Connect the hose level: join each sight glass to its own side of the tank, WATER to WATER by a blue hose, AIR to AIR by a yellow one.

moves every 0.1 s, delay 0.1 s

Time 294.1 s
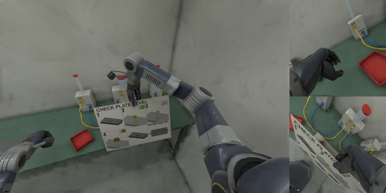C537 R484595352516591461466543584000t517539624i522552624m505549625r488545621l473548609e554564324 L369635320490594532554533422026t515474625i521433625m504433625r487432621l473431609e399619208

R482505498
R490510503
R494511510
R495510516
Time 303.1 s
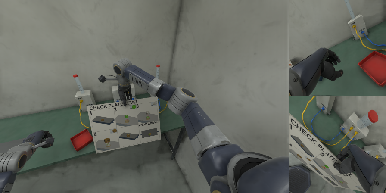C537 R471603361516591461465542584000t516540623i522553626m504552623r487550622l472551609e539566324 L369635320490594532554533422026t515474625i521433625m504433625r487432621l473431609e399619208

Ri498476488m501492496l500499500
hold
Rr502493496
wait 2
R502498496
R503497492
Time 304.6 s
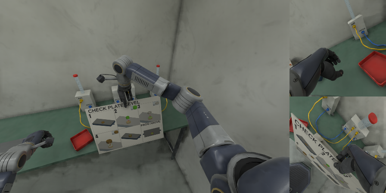C537 R473598353519591463460542582000t516540623i520553626m505550623r487547621l472550609e544565324 L369635320490594532554533422026t515474625i521433625m504433625r487432621l473431609e399619208

R503504498500496500500
R501506500
R498506506
R496505512
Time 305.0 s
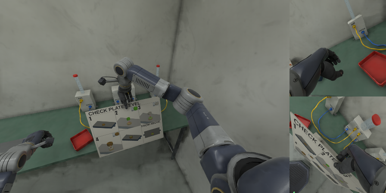C537 R474600353521591463456542579000t516540623i520553626m505551624r487547621l472550609e545567325 L369635320490594532554533422026t515474625i521433625m504433625r487432621l473431609e399619208

R496504515
R496503513500500500500
R497502509
R499502505t502527487i499481491m500494497r501497499
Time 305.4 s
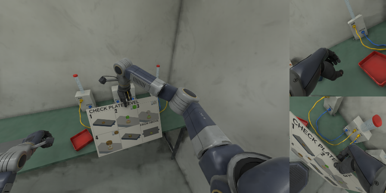C537 R471602359521590463456543579000t516540623i520553626m505551624r487548621l472550609e541567324 L369635320490594532554533422026t515474625i521433625m504433625r487432621l473431609e399619208

R501501502t500510497i500493498m500498499r500499500
Rt500499500i500501500m500501500r500501500l500501500
Rt500498500i500502500m500502500r500502499l500503500
Rt500497500i499503500m500503500r500504500l500504500
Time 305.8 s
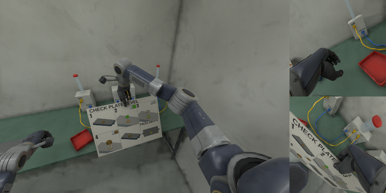C537 R471603360521591463456542579000t516538624i521554626m504552624r487549622l473550609e540566324 L369635320490594532554533422026t515474625i521433625m504433625r487432621l473431609e399619208

Rt500497500i499504500m500504500r500504500l500505500
Rt500489500i500514499m500512500r500513500l500518500
Ri501511499m500512501r501511500l500515500
Rr501509500
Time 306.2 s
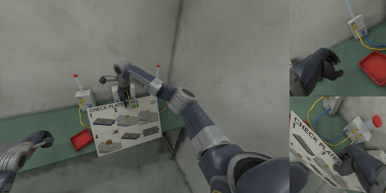C537 R471603360521591463456542579011t516533624i520561626m504558624r487556621l472559610e540566324 L369635320490594532554533422026t515474625i521433625m504433625r487432621l473431609e399619208

Rt499498501r500507500l500504500
R501499500
R500495501l500501500
R499490502m500501500
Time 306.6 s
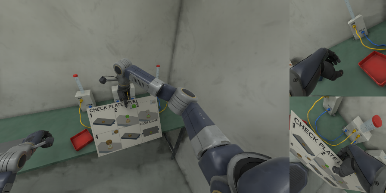C537 R471603361521591463456542579025t515526625i521568625m504567625r487568621l473570610e540566324 L369635320490594532554533422026t515474625i521433625m504433625r487432621l473431609e399619208

R498484504
R498479504
R501478495e499485499
R505481484
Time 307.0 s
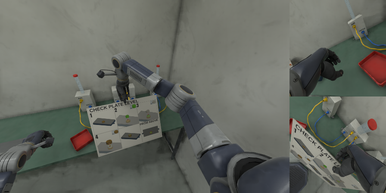C537 R470597362521591463456542579026t515527625i521568625m504567625r487568621l473570609e536562324 L369635320490594532554533422026t515474625i521433625m504433625r487432621l473431609e399619208

R510484475
R512488469502500501500t500501499r500499500l500499500
R512499468504501502500i500498500m500499500
R511512471507502503500t500502500i500496500m500497500r500497500l500497500
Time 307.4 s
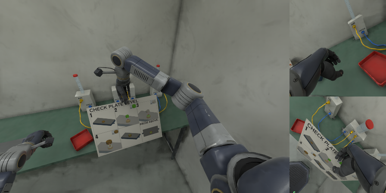C537 R473589351520592466456539580025t515527624i521568625m504567625r487568621l473570609e543560325 L369635320490594532554533422026t515474625i521433625m504433625r487432621l473431609e399619208

R510526475511502505500t501507499i500497500m500499500
R510536477513502506500t500501500i500498500m500498500r500498500l500497500e532528496
R511541477515503507500t500505499i500497499r500498500e532529493
R511544477516503507500t501514496i500492498m500495499r500496500l500496500
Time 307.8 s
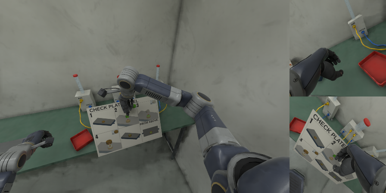C537 R477603341511598482456521588018t515531624i521564625m504565625r487565621l473566609e556571324 L369635320490594532554533422026t515474625i521433625m504433625r487432621l473431609e399619208

R510544477516502507500t500500501i500499500m500498500
R509544478516502507500t501506498i500496499m500498499r500496500l500496500
R509545478516503508500t499495502i500501501m500498501e519531484
R509545478516503508500t500502499m500499500r500497500l500498500e516530482
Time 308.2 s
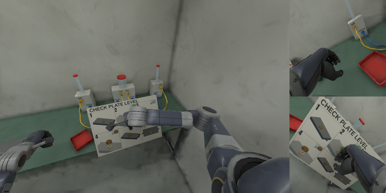C537 R481623332500600507459493591007t516538622i521559624m504562624r487560621l473562610e568586319 L369635320490594532554533422026t515474625i521433625m504433625r487432621l473431609e399619208

R510544478517503507500t501513495i500494498m500496499l500498500e512531481
R510544478517503507500t500500501i500497500m500496500r500496500l500494500e508529481
R509544478516503507500t499496503r500496500e504527482
R508542480515502507500t499494504i500500502m500497501r500495500l500494500e499524484
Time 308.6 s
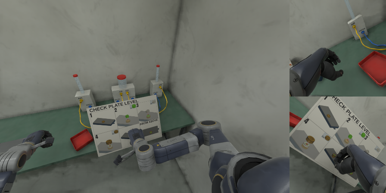C537 R484643323489594532466466588001t516541622i521557624m504558625r487557621l473557610e574599310 L369635320490594532554533422026t515474625i521433625m504433625r487432621l473431609e399619208

R506532484512501505500t500501501i500497500m500496500r500495500e496518489
R504521489508501503500t500504500i500496500m500495500
R502510495504501502500t500505500i500495500m500495500
Ri500496500
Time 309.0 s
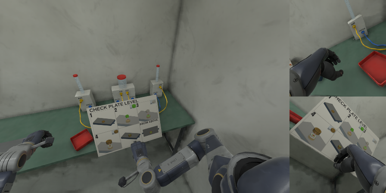C537 R486655318483587547471451582000t515540624i521554625m504553625r487551621l473553610e573608305 L369635320490594532554533422026t515474625i521433625m504433625r487432621l473431609e399619208

R501500499t501510497i500495498m500498499
Rt503523490i499488495m500494497
R501500500t502516494i499492497m500496498
R500500502t501505499i499497499m500499500
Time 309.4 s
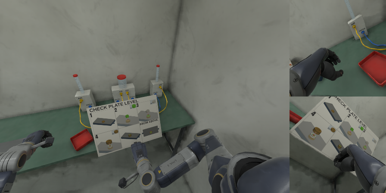C537 R486655318483587547471450582000t515545624i522553625m504550625r487551621l473553610e572608305 L369635320490594532554533422026t515474625i521433625m504433625r487432621l473431609e399619208

R499501505t500501499i499498499
R497503509i500498499
R496504513
R496502515
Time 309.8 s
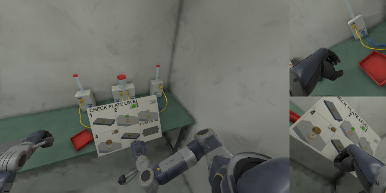C537 R485657321483587547471450582000t515543624i521553625m504550625r487551621l473553610e572608305 L369635320490594532554533422026t515474625i521433625m504433625r487432621l473431609e399619208

R496500514
R496500514
R496499514e497495505
R496499514
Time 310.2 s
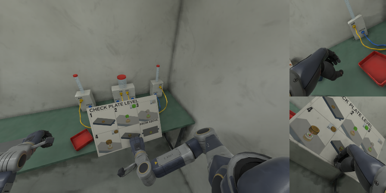C537 R483657327483587547471450582000t515543624i522553625m504550625r487551621l473553610e572607306 L369635320490594532554533422026t515474625i521433625m504433625r487432621l473431609e399619208

R495500514
R496500514
R496499514
R496500514
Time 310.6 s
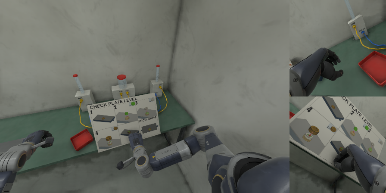C537 R480657334483587547471450582000t514543624i521552625m504550625r487551621l473553610e571606307 L369635320490594532554533422026t515474625i521433625m504433625r487432621l473431609e399619208

R496500514501500500500
R496500514e495495505
R496500515
R496500515
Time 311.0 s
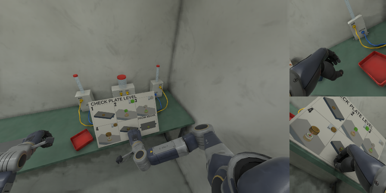C537 R478657341483587547471450582000t514542624i521551625m504550625r487551621l473553610e569605309 L369635320490594532554533422026t515474625i521433625m504433625r487432621l473431609e399619209

R496500515
R495500514
R496500514
R497500511t500504499
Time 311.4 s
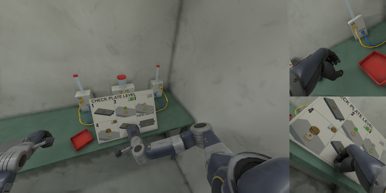C537 R476657347483587547471450582000t514542624i521551625m504550625r487551621l473553610e567603310 L369635320490594532554533422026t515474625i521433625m504433625r487432621l473431609e399619208

R498500507
Rt500504499
R501500501i500501501
hold
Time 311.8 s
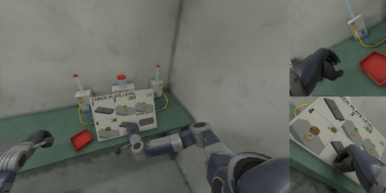C537 R475657349483587547471450582000t514542624i521551625m504550625r487551621l473553610e567603311 L369635320490594532554533422026t515474625i521433625m504433625r487432621l473431609e399619208

Rt501504498
hold
Rt500503498
R503501501
R505501501i501502500e502496502
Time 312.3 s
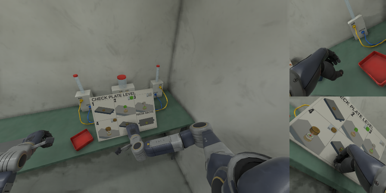C537 R475657350483586547471450581000t514541624i521550625m504550625r487551621l473553610e567603311 L369635320490594532554533422026t515474625i521433625m504433625r487432621l473431609e399619208

R508500502
R509500504
R505500508
R500500511
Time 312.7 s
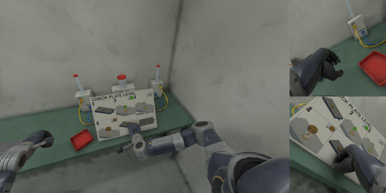C537 R477657351483586547471450581000t514541623i522551624m504549625r487551621l473553610e569602311 L369635320490594532554533422026t515474625i521433625m504433625r487432621l473431609e399619208

R497501513i500502501
R496500513
R497500512
R497501512
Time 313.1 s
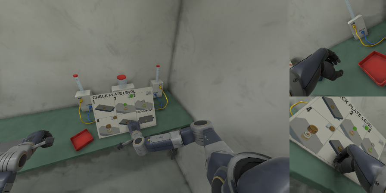C537 R476657356483587547471450582000t514541623i522550624m504549625r487551621l473553610e567601312 L369635320490594532554533422026t515474625i521433625m504433625r487432621l473431609e399619209

R497501513e494495505
R496500513
R496501513
R497501512
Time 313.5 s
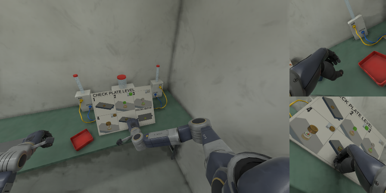C537 R474657362483586547471450581000t514541623i522550624m504549625r487551621l473553610e565599314 L369635320490594532554533422026t515474625i521433625m504433625r487432621l473431609e399619209

R497500512
R497501513
R496501513
R497500513
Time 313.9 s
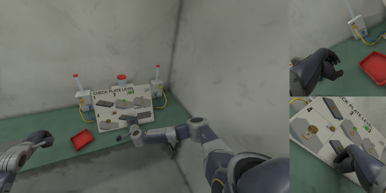C537 R472657367483586547471450582000t514541623i522550624m504549625r487551621l473553610e563599314 L369635320490594532554533422026t515474625i521433625m504433625r487432621l473431609e399619209

R497501513e493495504
R497501512
R497501509
R498501507
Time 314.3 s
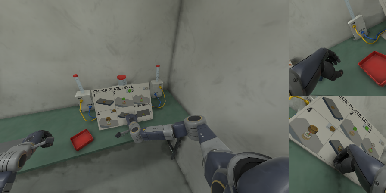C537 R470657372483586547471450582000t514541623i522550624m504549625r487551621l473553610e560597316 L369635320490594532554533422026t515474625i521433625m504433625r487432621l473431609e399619209

hold
hold
hold
R503498495
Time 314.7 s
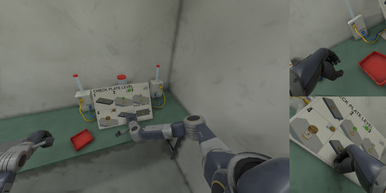C537 R470657373483586547471450581000t514541623i522550624m504549625r487551621l473553610e559597316 L369635320490594532554533422026t515474624i521433625m504433625r487432621l473431609e399619209

R506494489
R510490481
R513485475e517495498
R516482475t500501500i500501500m500501500r500501500l500501500e519492499
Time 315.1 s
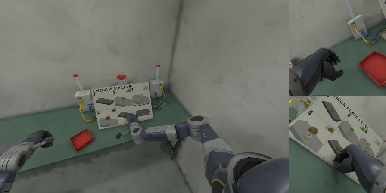C537 R473654367483586547471450582000t514542623i522553625m504550625r487551621l473553610e563597315 L369635320490594532554533422026t515474625i521433625m504433625r487432621l473431609e399619208

R517481480t500495501i500504500m500505500r500505500l499505500
R519481485t499491501i500507500m500509500r500509500l500505500
R521480487t500493501m500507501r500506500l500505500
R521479489t500492500i499507500m500508500r500507500l500508500
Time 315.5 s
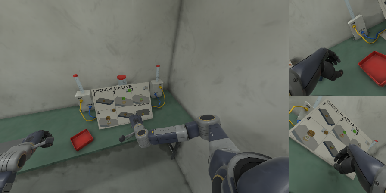C537 R481645359483586548471450581006t514536624i522558625m504557625r487557621l473557610e572594314 L369635320490594532554533422026t515474625i521433625m504433625r487432621l473431609e399619208

R521478489t501495500i499504500e521484497
R522478489t501494500i500506500m500506500r500507500l500507500
R521479489i500504500l500505500
R521479490t501495500i500505500m500506500r500506500l500506500
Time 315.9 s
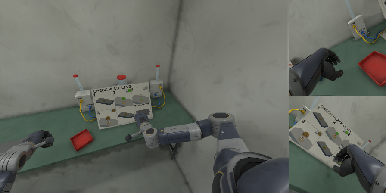C537 R490636354483586547471450581020t515529624i521565625m504564625r487565621l473566610e582588312 L369635320490594532554533422026t515474625i521433625m504433625r487432621l473431609e399619208

R520479491m500504500
R515484492t500496500i500503500m500504500r500503500l500504500e515486495
R510490495r500502500
R505496497
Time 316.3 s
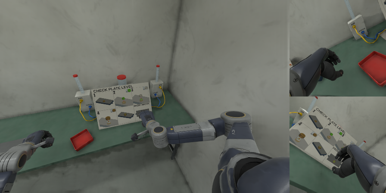C537 R497628351483586548471450581029t515525624i521569625m504569625r487570621l473572610e591583308 L369635320490594532554533422026t515474625i521433625m504433625r487432621l473431609e399619208

hold
hold
R501499500
hold
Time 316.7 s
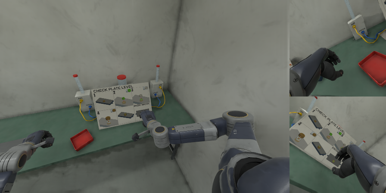C537 R498627351483586547471450582031t515524624i521570625m504570625r487571621l473573610e592582308 L369635320490594532554533422026t515474625i521433625m504433625r487432621l473431609e399619208

hold
hold
hold
hold
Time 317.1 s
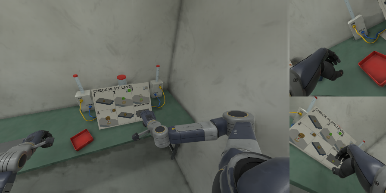C537 R498627351483586547471450582031t515524624i521570625m504570625r487571621l473573610e592581308 L369635320490594532554533422026t515474625i521433625m504433625r487432621l473431609e399619208

done
